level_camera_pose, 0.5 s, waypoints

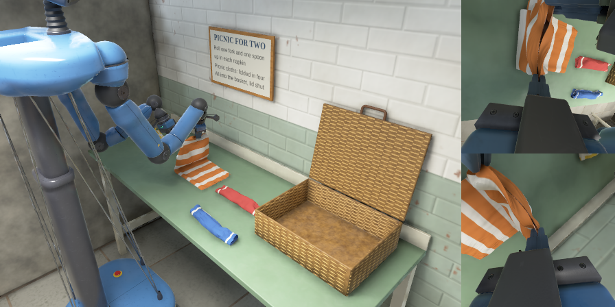R -190 780 1681, -13 89 44, -31 -46 83, 3. L -294 780 1595, 38 92 -10, 63 -33 -70, 2. Base. Camera 1772, -1 47 88, 100 3 0
R452695670487589544469454583003 L427695649538592490563467430002 B500500500

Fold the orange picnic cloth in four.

R460698661489591540464459584004 L434698640536591483562462431003
